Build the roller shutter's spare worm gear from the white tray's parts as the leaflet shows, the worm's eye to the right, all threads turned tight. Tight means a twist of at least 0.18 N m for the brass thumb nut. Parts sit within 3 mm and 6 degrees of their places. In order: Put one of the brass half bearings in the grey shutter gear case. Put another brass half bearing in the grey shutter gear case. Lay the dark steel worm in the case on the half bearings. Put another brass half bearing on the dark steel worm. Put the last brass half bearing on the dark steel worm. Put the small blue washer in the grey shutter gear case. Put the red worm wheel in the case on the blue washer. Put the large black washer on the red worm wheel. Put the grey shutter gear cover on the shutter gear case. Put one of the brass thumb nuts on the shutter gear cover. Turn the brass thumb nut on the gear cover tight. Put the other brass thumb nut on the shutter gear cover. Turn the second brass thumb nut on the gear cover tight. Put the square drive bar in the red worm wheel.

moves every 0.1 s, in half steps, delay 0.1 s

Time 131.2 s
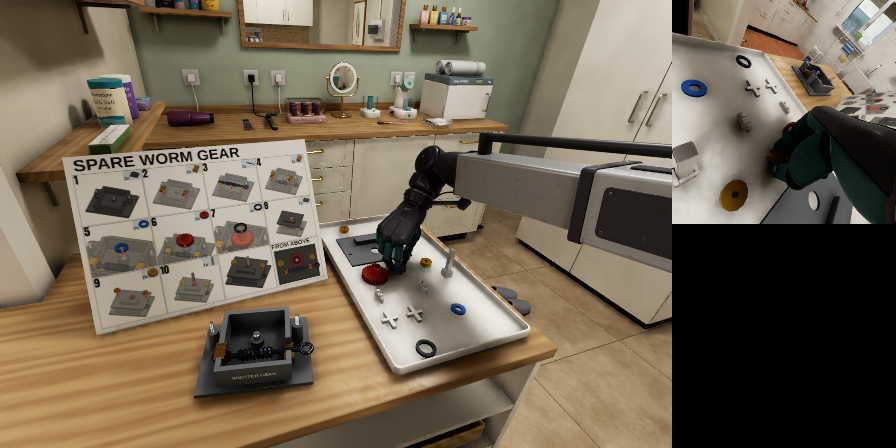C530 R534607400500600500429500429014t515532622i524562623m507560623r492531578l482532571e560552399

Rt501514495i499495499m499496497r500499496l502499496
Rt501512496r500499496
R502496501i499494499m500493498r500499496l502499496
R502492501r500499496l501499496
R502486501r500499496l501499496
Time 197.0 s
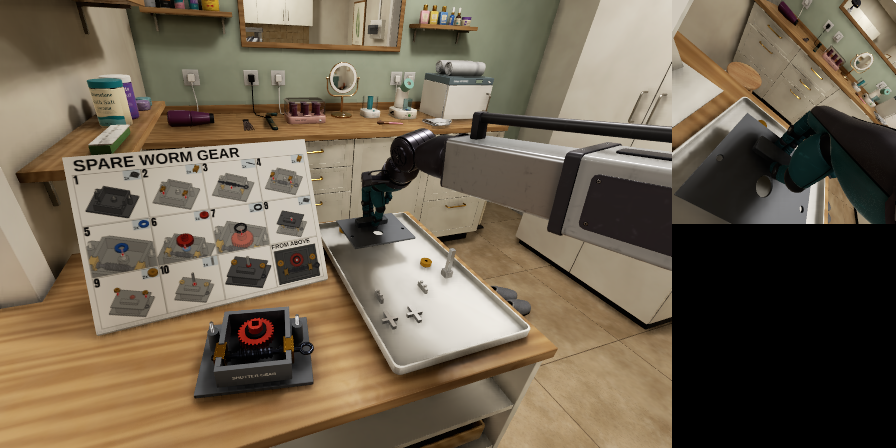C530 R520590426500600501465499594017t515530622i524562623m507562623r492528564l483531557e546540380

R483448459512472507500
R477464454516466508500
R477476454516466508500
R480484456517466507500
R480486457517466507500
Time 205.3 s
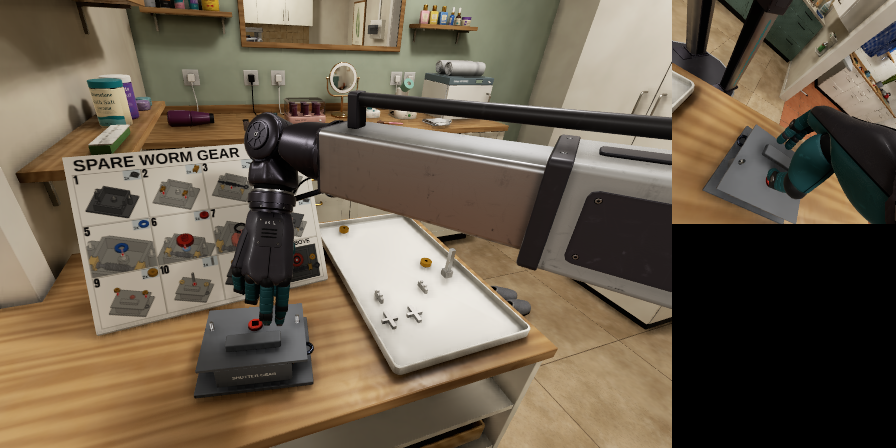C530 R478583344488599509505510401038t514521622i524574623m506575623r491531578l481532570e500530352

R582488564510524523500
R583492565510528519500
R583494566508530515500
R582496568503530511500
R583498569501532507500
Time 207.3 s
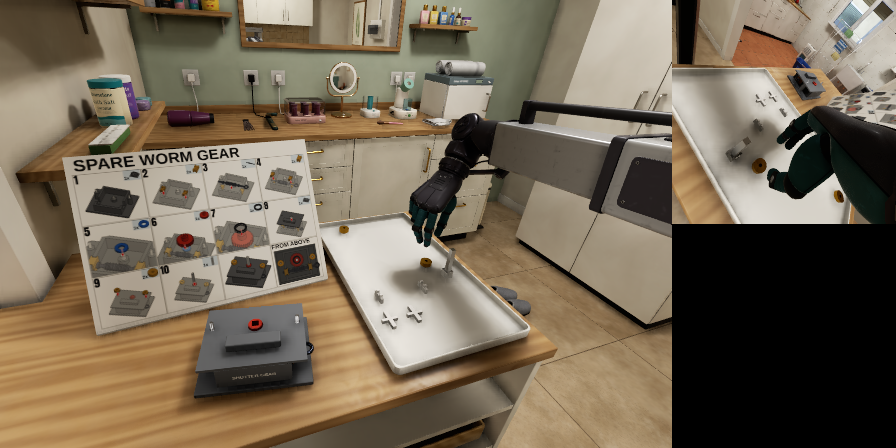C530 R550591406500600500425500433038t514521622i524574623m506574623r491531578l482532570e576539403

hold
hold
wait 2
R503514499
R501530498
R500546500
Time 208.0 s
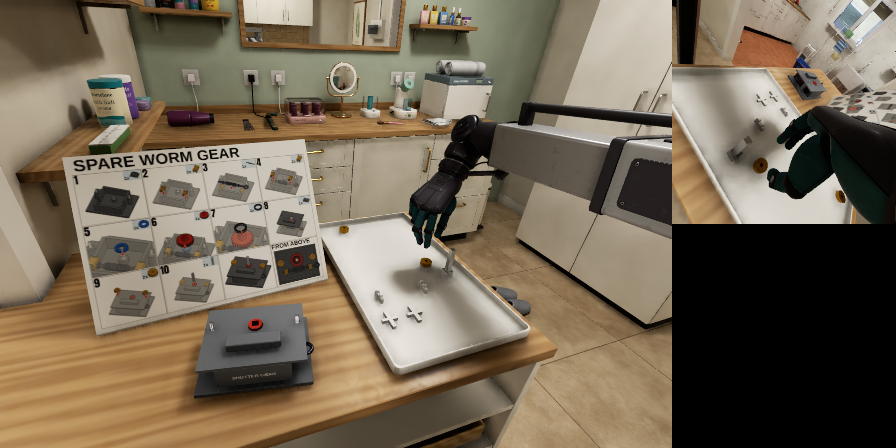C530 R551592405500600499425500433038t514521622i524574623m506574623r491531578l482532570e576540403

R500554500
R503548499
R503538499
R502526501
R502516501
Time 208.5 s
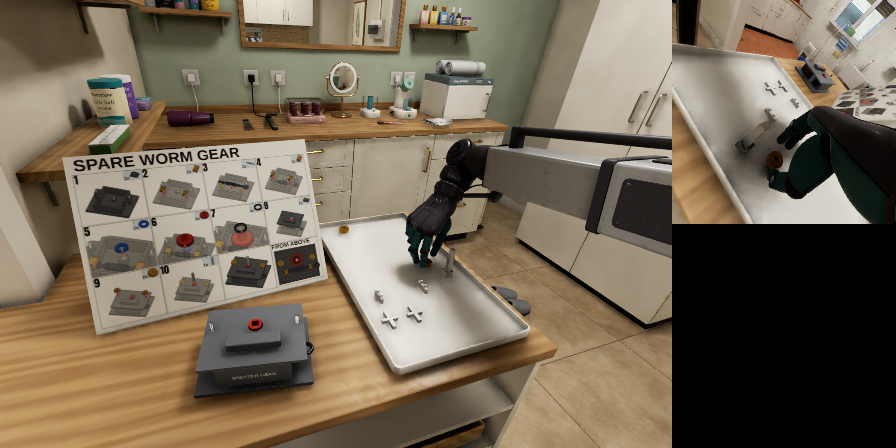C530 R550605405500600499425500433038t514521622i524574623m506574623r491531578l482532570e576551403

R502508501
hold
hold
Rt501503500i500495500m500497500
Rt501505500i500494500m500496500
Ri500494500m500496500
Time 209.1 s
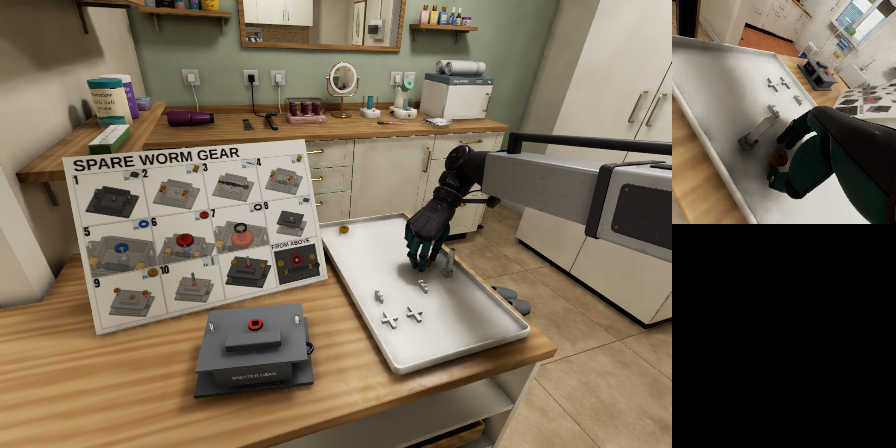C530 R550607405500600499425500433037t515521622i524573623m506574623r491531578l482532570e576553403

Rt500504500i500494500m500496500
Rt500504500i500494500m500496500
Rt500504500i500493499m500496500
Rt500504500i500494499m500496500
Rt500499500i500499500m500496500
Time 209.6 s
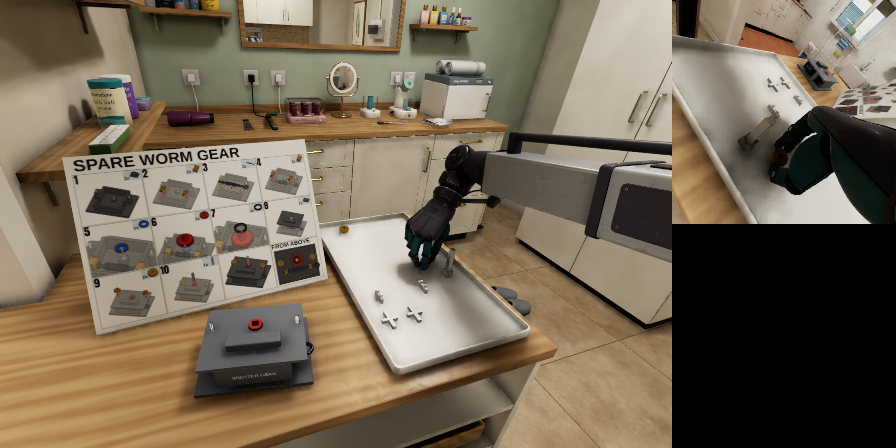C530 R550607405500600500425500433023t515527622i524563623m506567623r491531578l482532570e576553403

Ri500501500m500496500
Rm500496500
Rm500496500
Rm500495500
Rt500506499i499496499m500499499r500500499l501500500
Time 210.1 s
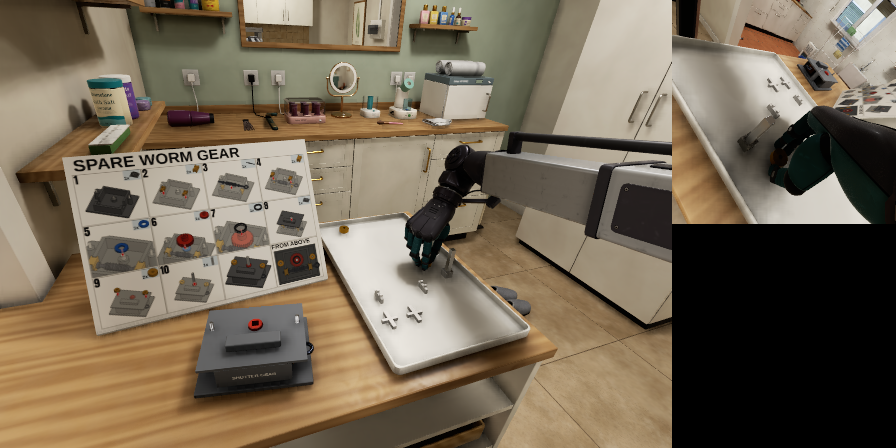C530 R550607405500600500425500433022t515526622i524564623m506562623r491531578l482532570e576553403

Rt501511498i499494499m500498499r500499496l501499496
R502498501m500498498l502499496
R502494501t501510497i499495499m500496498r500499496
R502488501t501510497i499493499m499494498r500499496l502500496
R502484501t501512496i499492498m499494498r500499496l501499496
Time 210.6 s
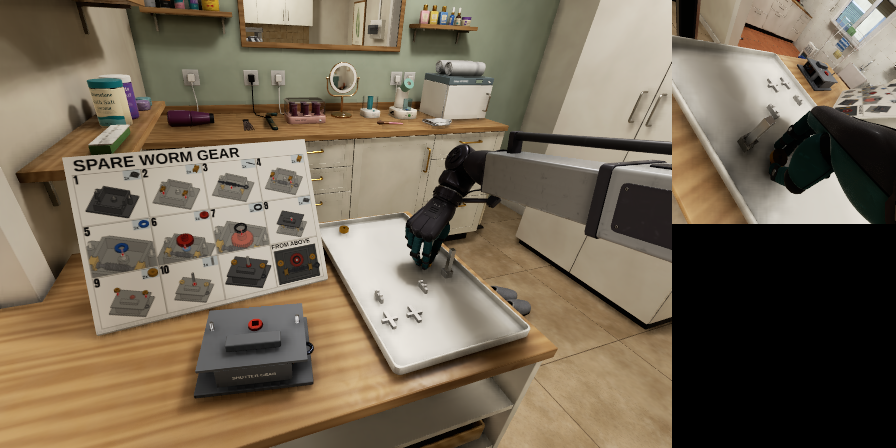C530 R550606405500600500425500433019t515528622i524562623m506562622r492531575l483531567e576552403

R502482501t501513496r500499496
R502480501r500499496l501499496
R502484501r500499496l501500496
R502492501
Rr500499496l500500498
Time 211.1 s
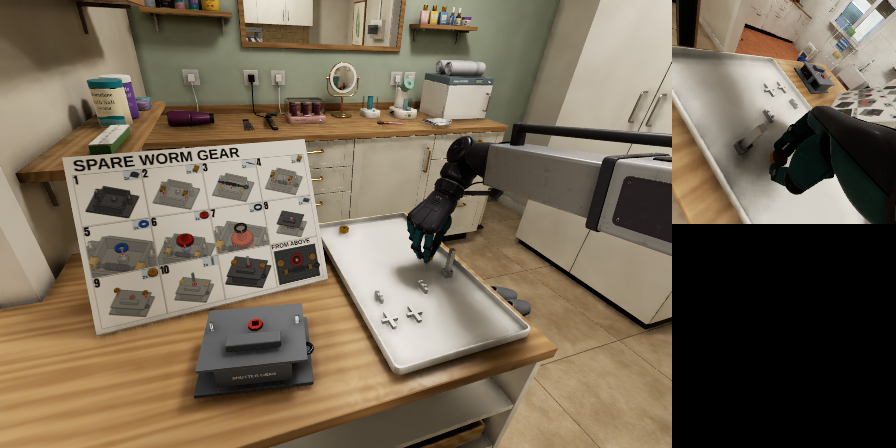C530 R550602405500600500425500433018t515528622i524562623m506561622r492529570l484530560e576548403

hold
Rr500500496l500501498
hold
hold
Rr500500497
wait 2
R502480501
R500456500
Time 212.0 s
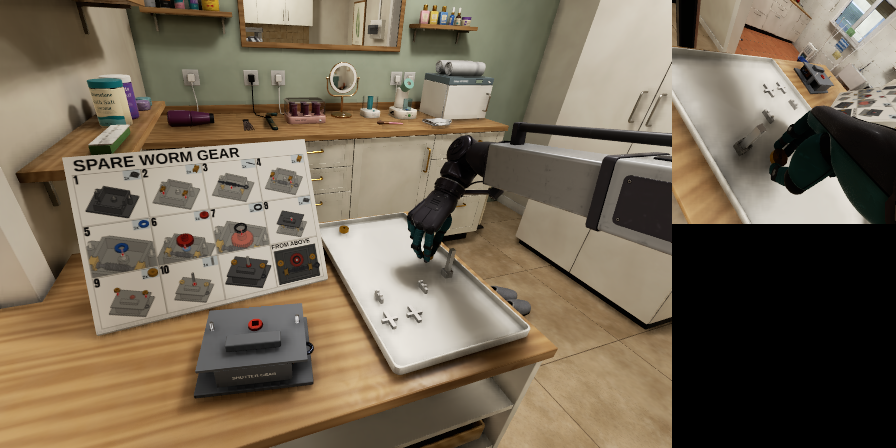C530 R550601405500600499425500433018t515528622i524562623m506561622r492528564l483531556e576548403

R494434494502500501500
R481420488505500503500
R457428470512500507500
R432446453519500512500m500496498
R417462443523500517500t502514495i498491498m500495498
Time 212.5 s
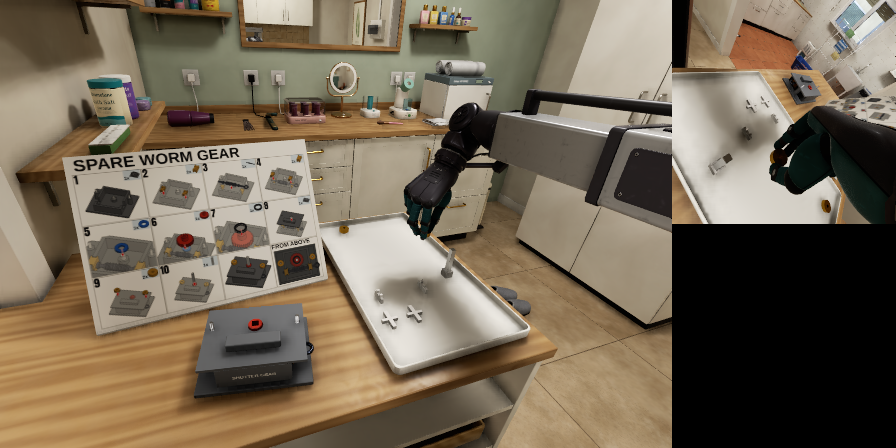C530 R543584401497600507425502433018t515528622i524562623m506561622r492528564l483531556e572533397

R414474441525502520500t502516495m500494498
R412482440522502523500t502518494i498489497m500493497
R412486440519500524500
R411488442513500523500
R410492443506500519500
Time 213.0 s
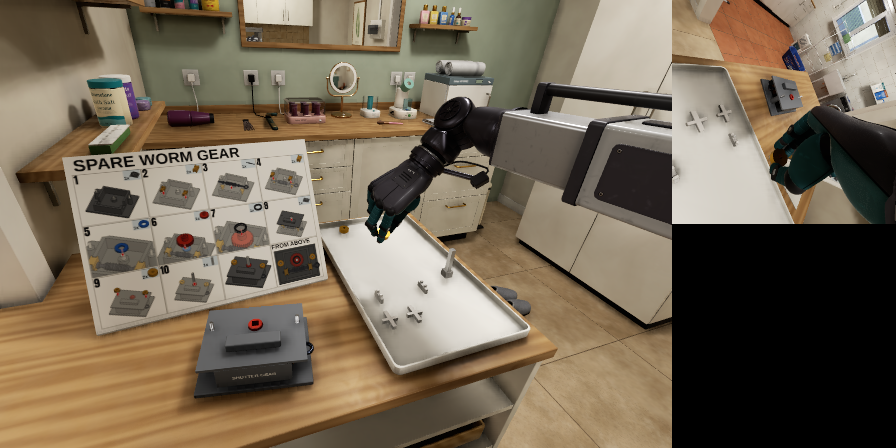C530 R518578385479594526425502434017t515529622i524562623m506560622r492528564l483531556e561528373

R407496444500500513500
R406498443497500510500
R407500444494500508500
R407502444491500504500
R406506446488500498500
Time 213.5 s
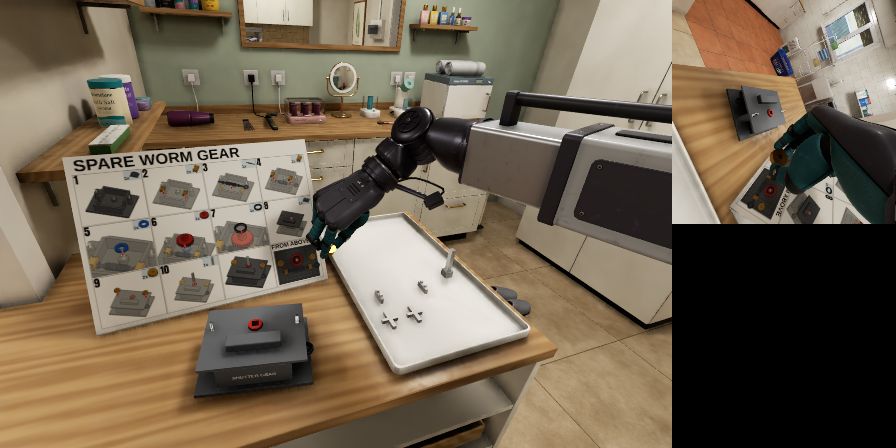C530 R492577369471592525424494435017t515529622i524562623m506560622r492528564l483531556e544530359

R405510445484500492500
R404512447481500485500
R403514449479500480500
R403518449478500477500
R409522450481502476500
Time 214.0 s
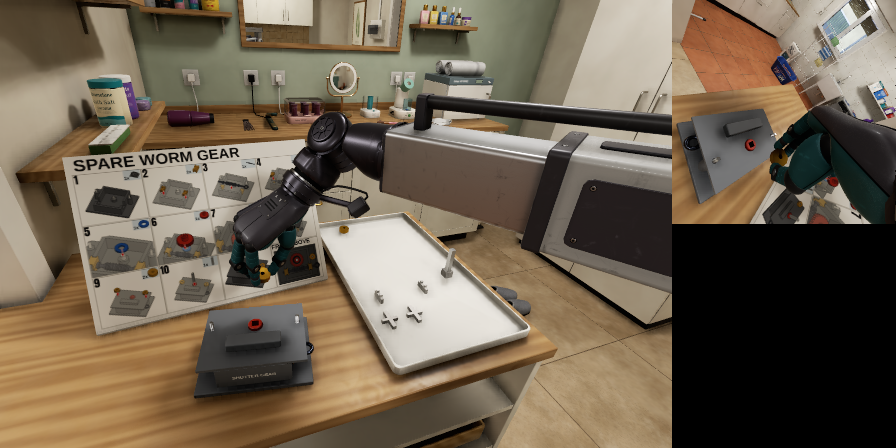C530 R467580353485598510423494436017t515529622i524562623m506560622r492528564l483531556e516531353

R423528457486502479500
R441530466491500486500
R466530482495500493500
R486524493497500496500
R496512498t502515495i498490498m500495498
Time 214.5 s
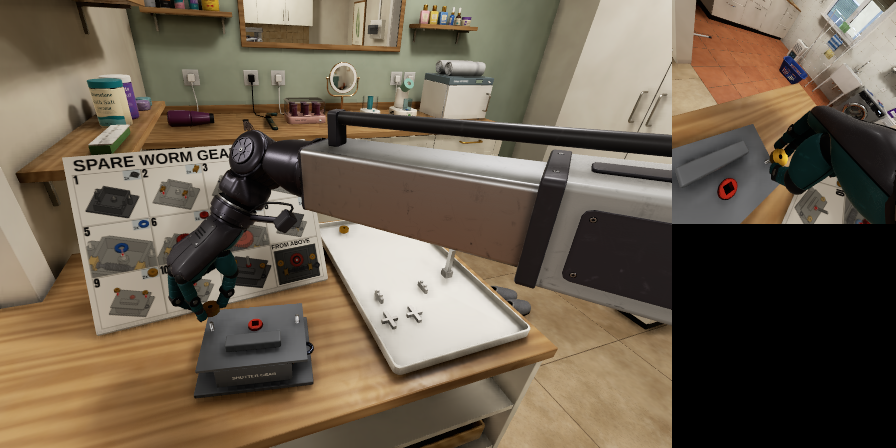C530 R451588343500600500422500437017t515529622i524562623m506560622r492528564l483531556e492536350

Rt502512496i498492498m500497498
hold
Ri499492498
Rm500496499
hold
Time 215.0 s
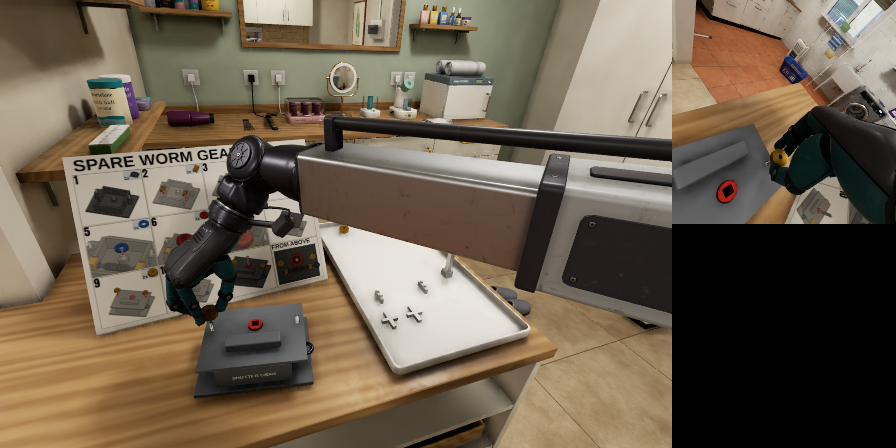C530 R450589343500600500423500437018t515528622i523561623m506561622r492528564l483531556e491537350

hold
hold
hold
R502508501
R502516501
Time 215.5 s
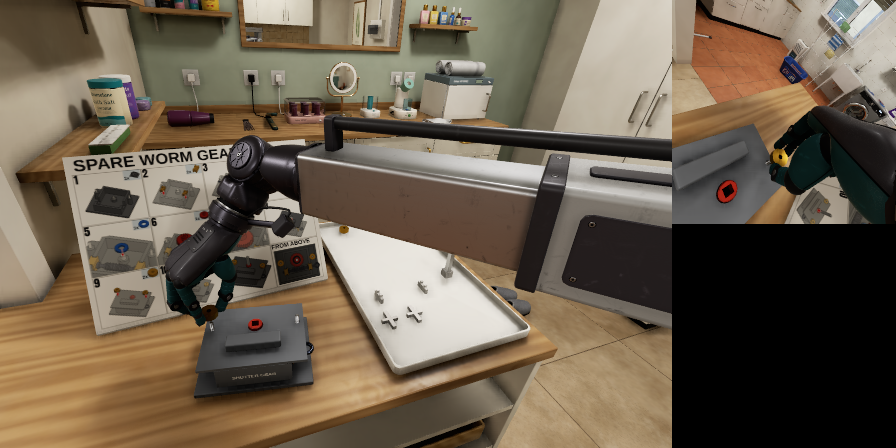C530 R450589343500600500423500437018t515528622i524561623m506561622r492528564l483531556e491537350

R501516503
R501510503
R504508502
R504508502
hold
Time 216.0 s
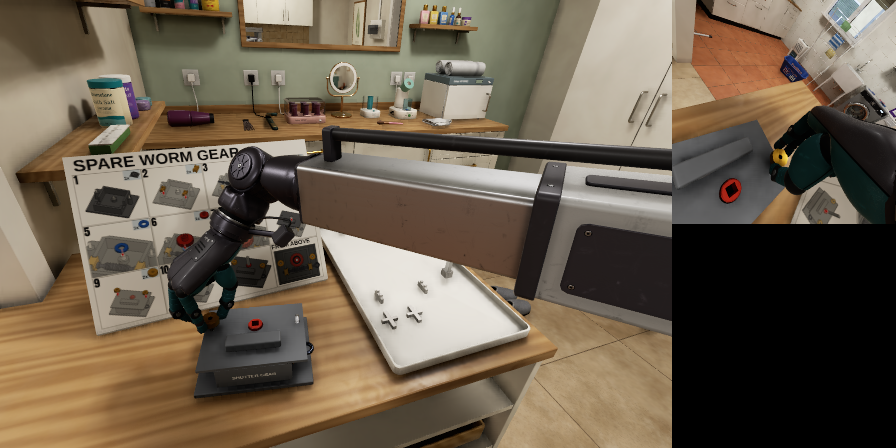C530 R450593343500600500423500437018t515528622i524561623m506561622r492528564l483531556e491541350

hold
hold
R502504501
R502510501500506500500t502511497i498493498m500498499
R501508503500542500500
R503502504500578500500
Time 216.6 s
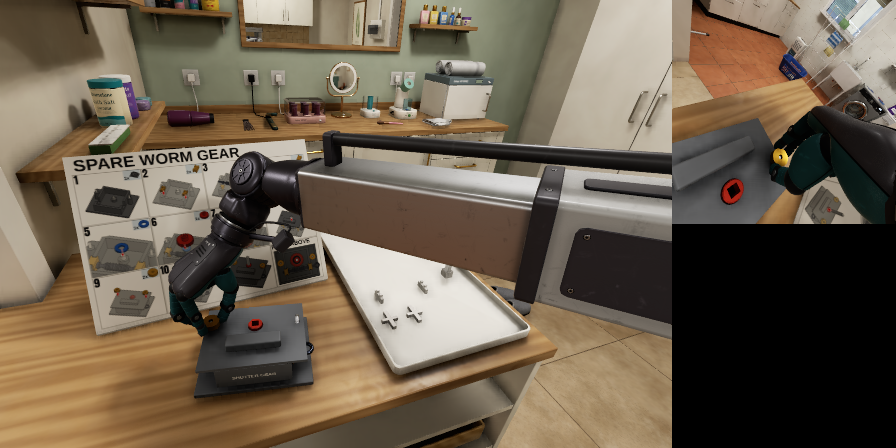C530 R450595343500600500419500441018t515528622i523561623m506561622r492528564l483531556e491542349

R504502502500596500500t503512496m500497499
R504502502500600500500t503513496i499492498m500496499
R504500502502600501500t504514496
R502500501502600501500t504513496
R502500501502600501500
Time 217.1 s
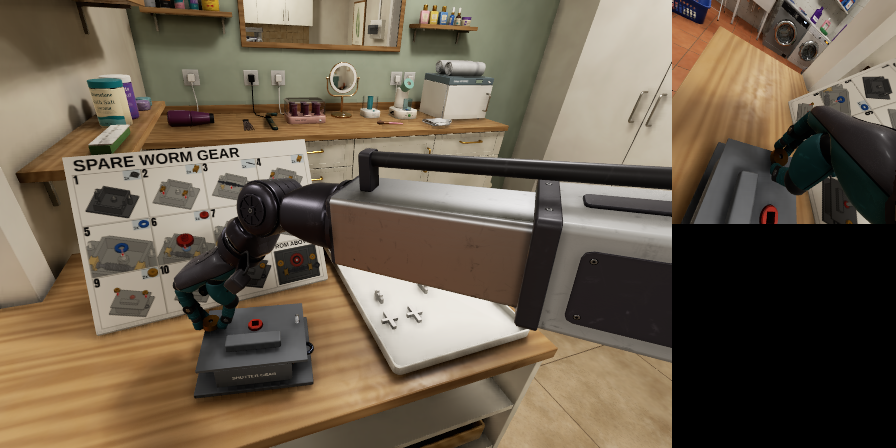C530 R450595344501600499403501526018t514529621i523562623m506561623r492528564l483531556e500542331

R502500501502600501500
R502502501502600501500
R502502501503600499500
R502500501503600499500
R501500503503600499500
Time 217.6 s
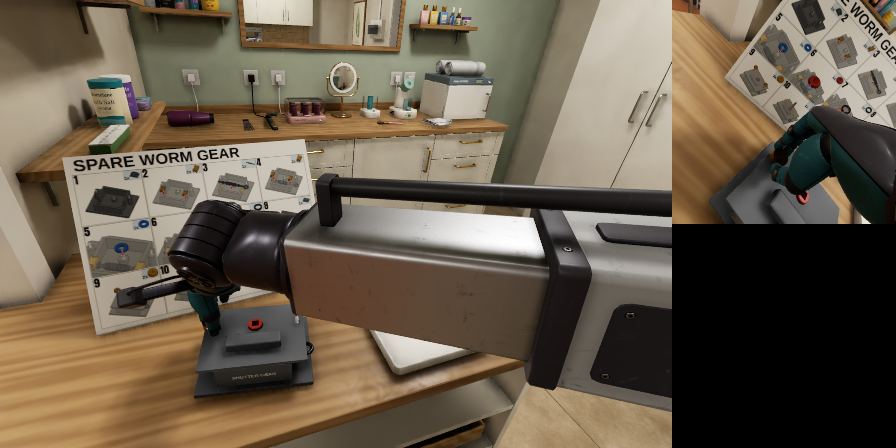C530 R451595344500600499463501593018t514529621i523562623m506561623r492528564l483531556e490542313

R501502503501600498500
R502502501501600498500
R502502501501600498500
R501502503499600497500
R501502503498600499500
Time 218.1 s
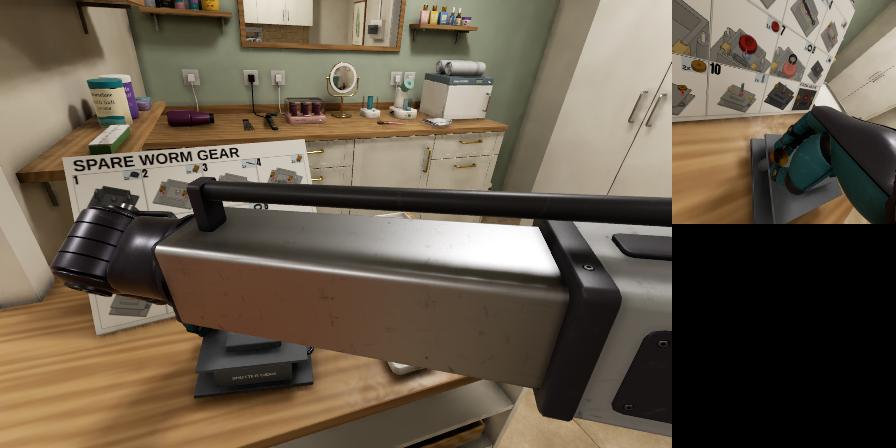C530 R451595344499600500553500585018t514529621i523562623m506561623r492528564l483531556e467542310

R502500501498594499500
R501500503499560497500
Rt505512497
hold
hold
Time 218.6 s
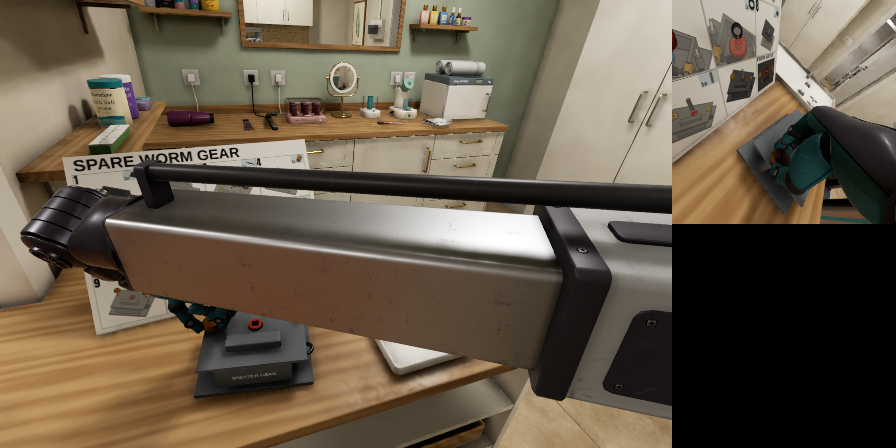C530 R451595344500600500589500546018t514529621i523562623m506561623r492528564l483531556e452543320

R501498503t504509497i499493498m500496498
R500496500500496500500t501503499i500498499m500499499r500500499
R500496500500476500500t499500500i500501500m500501500r500500501
R501496503499454502500t500499500r499500500
R501498503499426502500t500499500m500501500r500500499
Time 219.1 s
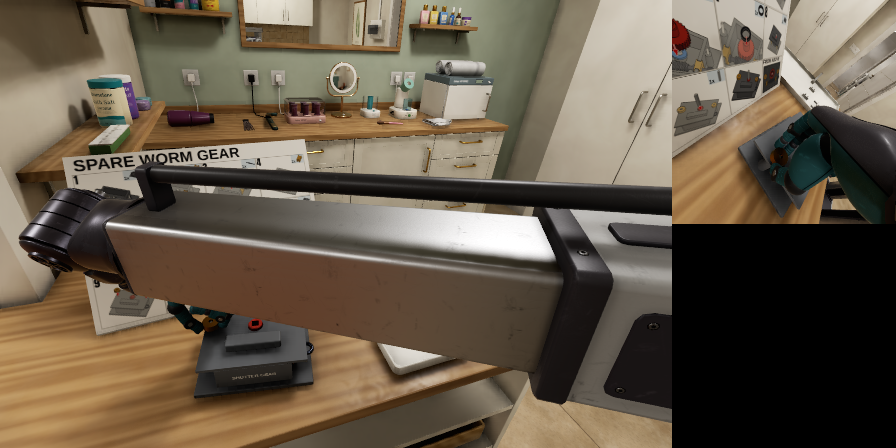C530 R451595343500600500583500556020t514528622i524564623m506563623r492528565l483531556e453542318

R502498501500402500500t500498500i499500500r500500499
R502498501502392501500t500497500i500502500m500502500
R502498501501390503500t500493500i500508500m500508499r500500503l500499504
R502498501501390503500t500493500i500509500m500510500l499500505
R504498502501390503500t501496500r499502509l499500509
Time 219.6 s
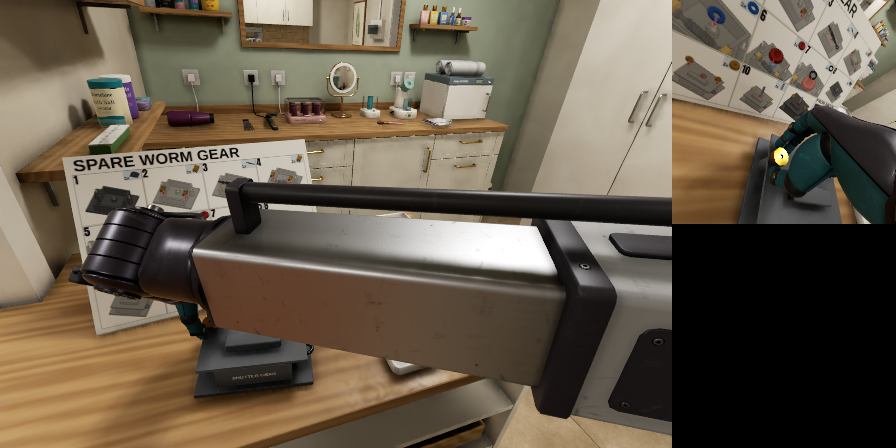C530 R450595343500600499504501600030t514523622i523568623m506568623r492528566l483531558e474542309

R504500500499390502500m500503500l500500505
R504500500499390502500t501501500r499501505l500501508
R504498502501392503500r500501503l500501506
R503498504498396504500r500501503l500502506
R503498504498396504500r500501503l500501502
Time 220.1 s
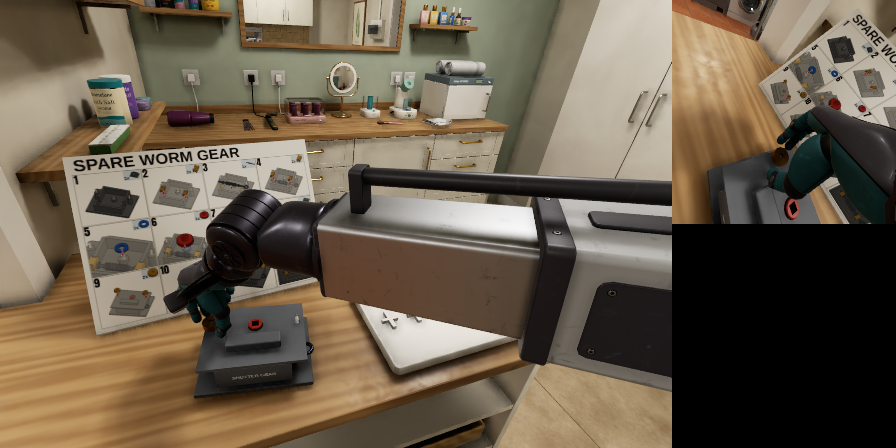C530 R451595343502600500423501564037t515521622i523573623m506574623r491530575l482531567e497541318

R503498504498396504500l500501502
R503500504497394501500
R501500503496392500500
R501498503496390500500
R501498503496390500500m500499500
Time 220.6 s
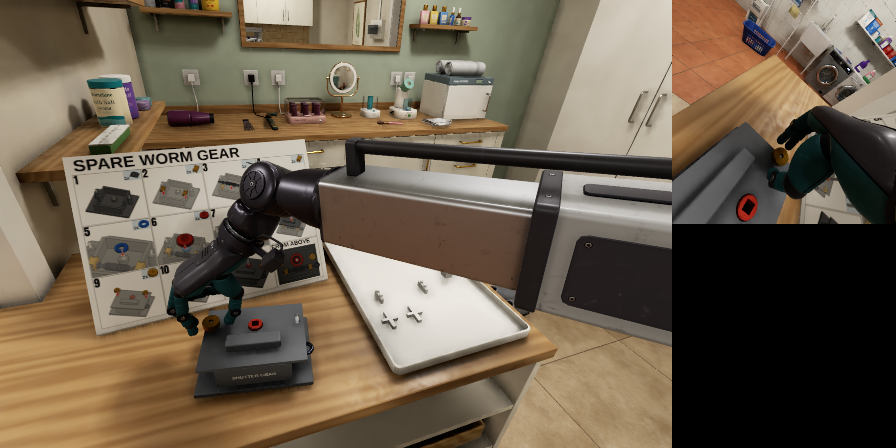C530 R451595343501600501408501461037t515522622i523573623m506573623r491531578l482532570e497542341

R501498503496390500500t500501500
R502498501496390500500t500506499i500497500m500497499r500500498l501500499
R502498501496390498500t500502500i501498500m500498500r500500499l500500501
R501498503499392497500t500504500i501495500m500496500
R503498504499426497500i500495500l500500501
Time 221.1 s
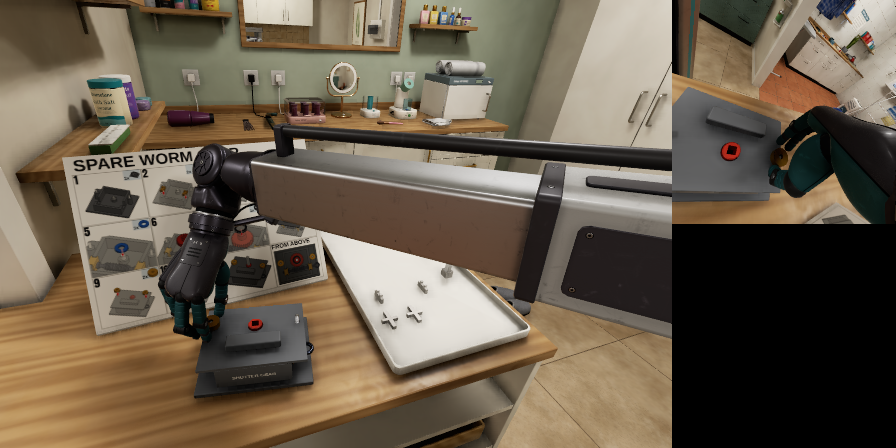C530 R451595343499600501486501401031t515525621i524571623m506571622r491531578l482532570e476542357

R502498501496470498500t500503500m500496500
Rt500503500i500495500m500496500
Rt500503501i500495500m500496501
R503498504501502498500t500503500i500495499m500496500
R501498503500504500500t500499500i500495499m500495500
